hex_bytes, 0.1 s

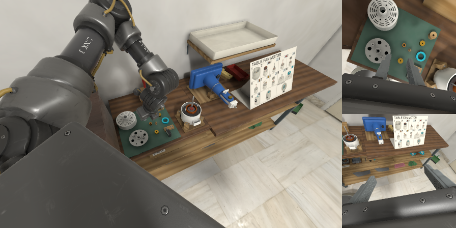R 535 277 56, 3 56 83, 91 -35 20, 110. L -108 543 416, -23 92 32, 81 0 58, 36. Base. Head 33 52. Camera 717, 0 79 62, 100 0 0

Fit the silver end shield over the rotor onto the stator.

8008008008008008000007EE73A8A484C7E573BACB800800800800800
